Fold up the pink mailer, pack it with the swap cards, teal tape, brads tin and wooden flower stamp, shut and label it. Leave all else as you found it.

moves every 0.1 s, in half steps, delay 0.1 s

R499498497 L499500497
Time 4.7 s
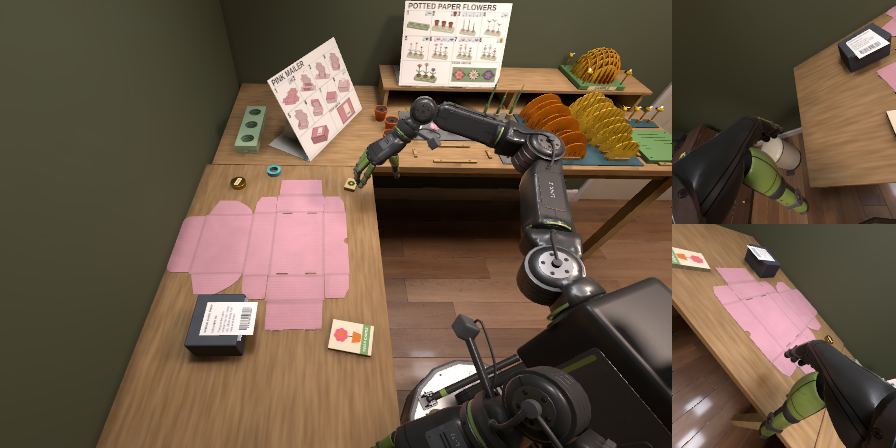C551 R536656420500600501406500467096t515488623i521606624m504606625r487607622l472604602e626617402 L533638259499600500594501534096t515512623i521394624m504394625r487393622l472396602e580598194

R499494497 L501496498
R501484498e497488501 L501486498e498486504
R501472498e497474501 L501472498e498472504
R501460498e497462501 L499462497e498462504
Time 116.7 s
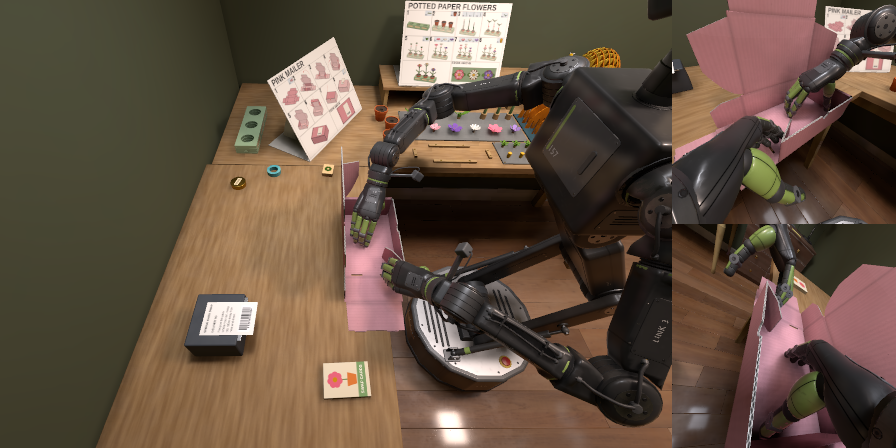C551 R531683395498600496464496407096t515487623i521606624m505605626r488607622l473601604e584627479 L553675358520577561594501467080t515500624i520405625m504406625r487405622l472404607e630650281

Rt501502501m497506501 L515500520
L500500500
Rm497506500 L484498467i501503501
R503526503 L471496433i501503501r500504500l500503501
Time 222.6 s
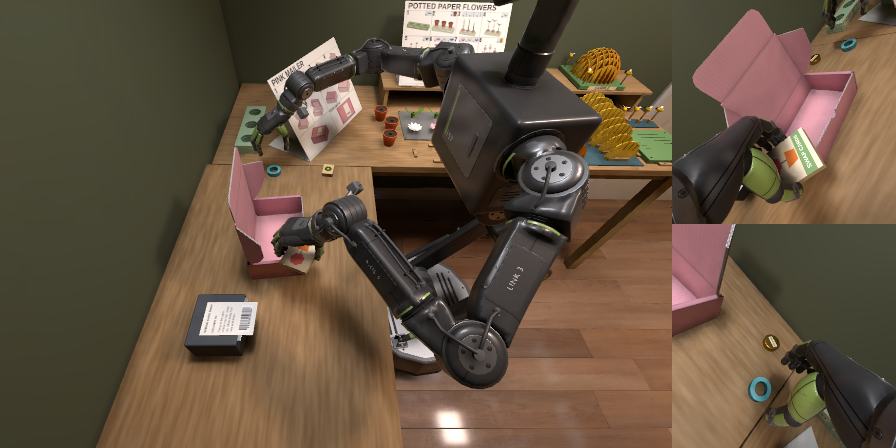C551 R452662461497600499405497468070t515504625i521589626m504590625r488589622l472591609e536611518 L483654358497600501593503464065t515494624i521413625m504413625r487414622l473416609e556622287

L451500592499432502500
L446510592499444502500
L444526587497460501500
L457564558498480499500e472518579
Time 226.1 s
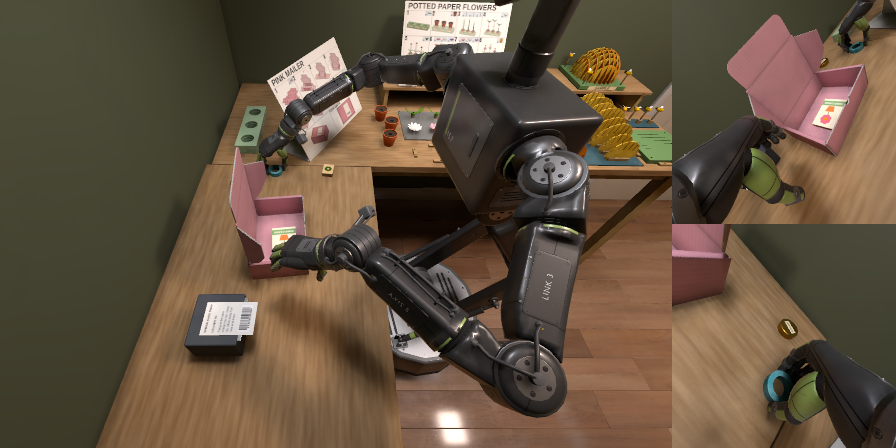C551 R450683460497600499405497468041t514514624i521570626m504570625r488566622l472568609e535620513 L486651339488599507587514452077t515499624i521407625m504407625r487407622l473406607e572616276

R502480501t502513498i500492498m501495499r500498500l500497500 L508498458501518503500
R501454503 L502498486
R499428502t501512499
R502422501t500508499i500493499m500497499
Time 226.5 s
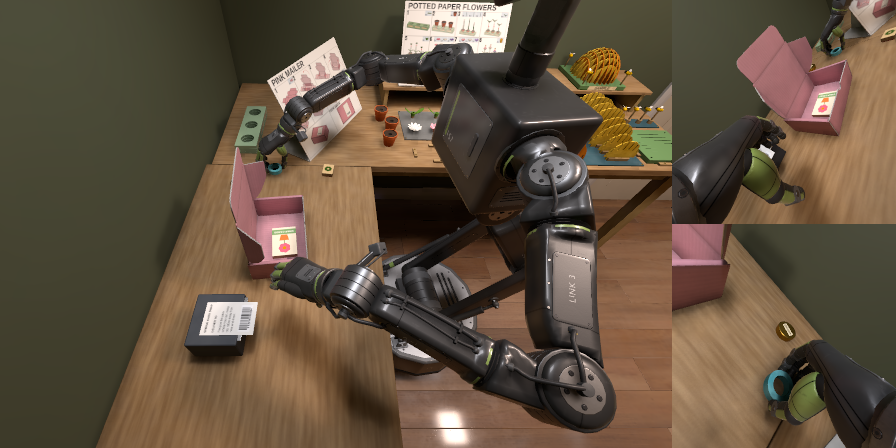C551 R450677460497600499405497469039t515516624i521570625m504570625r488563622l472565609e535617515 L487651328486598511578517440077t515499624i521407625m504407625r487407622l473406607e579612273

R503446499
R503480499t500509499
Ri499494499
R500498500
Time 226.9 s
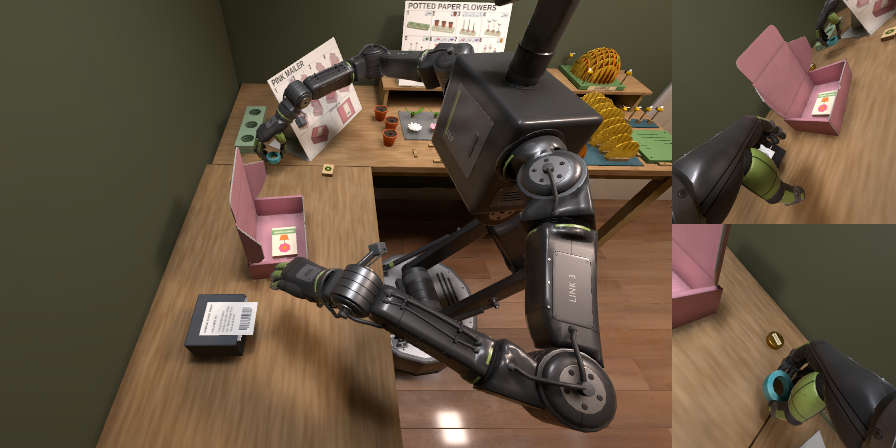C551 R450669460497600499405496469039t514515624i522570626m504569625r488563622l472564609e535615516 L488651328486599510578517440077t515499624i521407625m504407625r487407622l473406607e579612273

hold
hold
L504498502
R503498499
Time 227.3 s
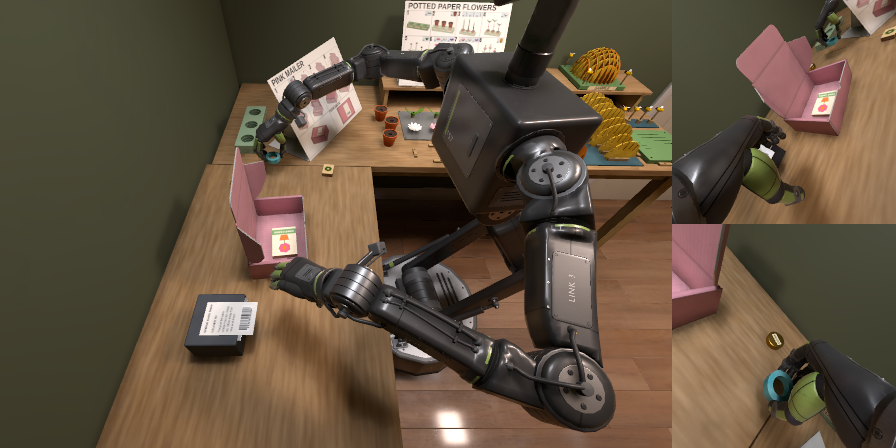C551 R450669460497600499405497469039t514515624i521570626m504570625r488563622l472564609e535615515 L487651328486599510578517440077t515499624i521407625m504407625r487407622l473406607e579612273

L502498501
hold
hold
R506446501e499474508
R515402496
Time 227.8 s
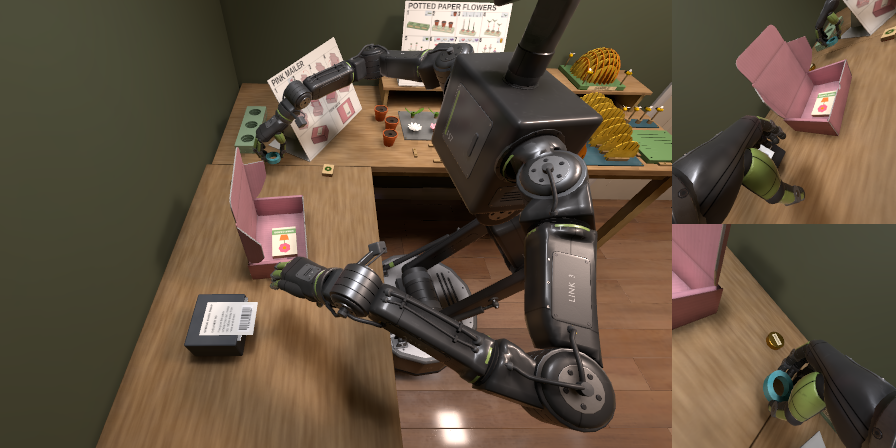C551 R451665460497600499405497468039t514515624i521570626m504570625r488563622l472564609e535613516 L487651328487599510578517440077t515499624i521407625m504407625r487407622l473406607e579612273

R544416469
R576462435t501511499i500493499
R589490417t501513498i500492498m500496499 L502498501
R586496409500502500500
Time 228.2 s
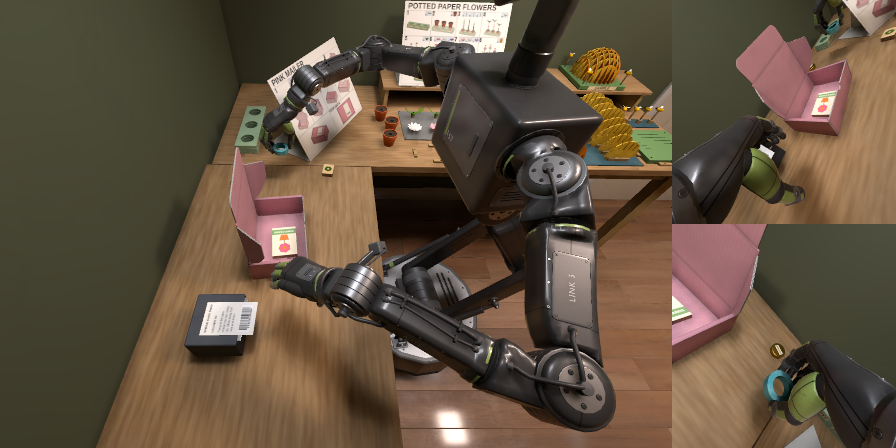C551 R464654448496600499405496469039t514515624i521570626m504570625r488563622l472564609e536610518 L488651328486599510578517440077t515499624i521407625m504407625r487407622l473406607e579612273

R576498400
R564498395501502498500
R545500387501502498500e436530422
R526498380502504501500e429528403
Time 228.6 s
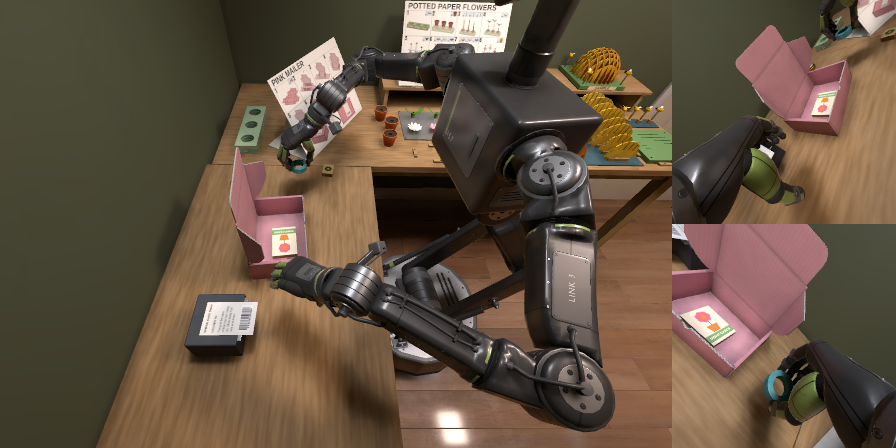C551 R476654429497600499405496470039t514516624i522570625m504569625r488563622l472564609e530615511 L487651328486599510578517440077t515499624i521407625m504407625r487407622l473406607e579612273

R508498377e431526389
R495500378500502500500e438520381
R483500379500502500500t501510499e448512379
R475504382t501509500i499493499m500497500e461508380
